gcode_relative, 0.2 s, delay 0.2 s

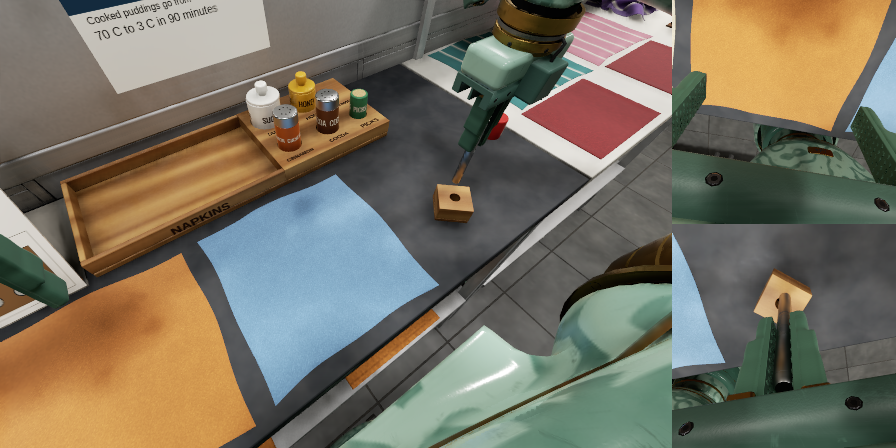R 362 -371 130, 4 1 -100, 0 -100 -1, 11. L 388 138 181, 0 0 -100, 0 -100 0, 110. Base. Head -34 54. Camera 199 -41 385, 48 -33 -81, -57 -82 0

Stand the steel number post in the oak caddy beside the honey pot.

T1 G91 G1 X34.6 Y-16.9 Z4.9 A0.0 B0.0 C0.0 S0.0
